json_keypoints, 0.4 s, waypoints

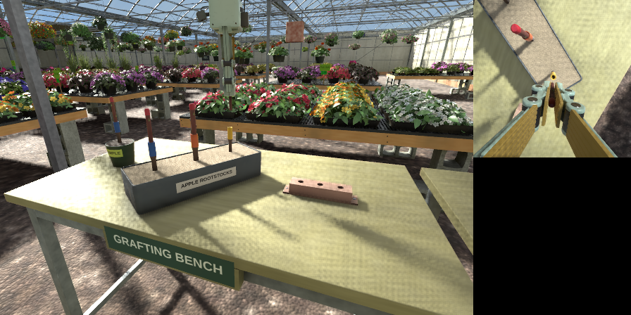R 1071 -31 1095, 0 -1 -100, 96 29 -1, 8. Camera 335 -365 1173, 86 37 -36, 39 -92 -2
{"arm": {"points": [1071.9, -29.6, 1214.6, 1058.3, -35.1, 1094.7, 1084.7, -27.1, 1094.5]}}

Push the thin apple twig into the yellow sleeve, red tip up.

{"arm": {"points": [1072.1, -28.2, 1213.7, 1062.3, -31.3, 1093.8, 1081.3, -25.0, 1093.7]}}
